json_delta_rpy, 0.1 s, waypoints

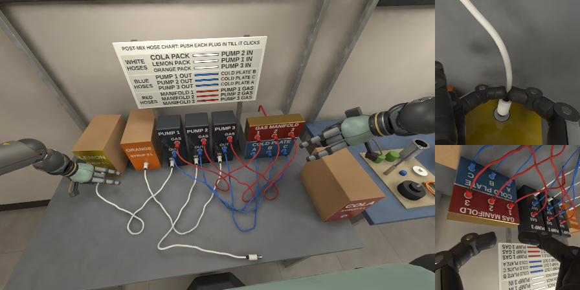R 490 -390 330, 54 38 -75, -57 82 0, 25, tips 0 -22 129, 23 102 129, 0 20 130, -23 103 129. L 598 455 44, 20 -19 -96, 3 98 -19, 0, tips 0 9 128, 23 -88 141, 0 -8 131, -23 -80 144. Base. Camera 130 -10 739, 66 -9 -74, -13 -99 0

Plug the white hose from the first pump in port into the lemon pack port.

{"right": {"position": {"x": 0.8, "y": -0.1, "z": -0.5}, "rotation": {"roll": 0.0, "pitch": 0.1, "yaw": 0.0}, "thumb": {"thumb_x": 0.0, "thumb_y": -0.4, "thumb_z": 0.1}, "index": {"index_x": 0.0, "index_y": 0.3, "index_z": -0.2}, "middle": {"middle_x": 0.0, "middle_y": 0.7, "middle_z": 0.0}, "ring": {"ring_x": 0.0, "ring_y": 0.2, "ring_z": 0.0}}, "left": {"position": {"x": 6.7, "y": -1.7, "z": 0.9}, "rotation": {"roll": -0.1, "pitch": -0.6, "yaw": -4.2}, "thumb": {"thumb_x": 0.0, "thumb_y": -17.5, "thumb_z": -13.0}, "index": {"index_x": 0.0, "index_y": -0.4, "index_z": -0.5}, "middle": {"middle_x": 0.0, "middle_y": 28.0, "middle_z": -23.5}, "ring": {"ring_x": 0.0, "ring_y": 0.7, "ring_z": -0.2}}, "base": {"forward": 0.2, "left": -0.1, "turn_left": 0.0}}
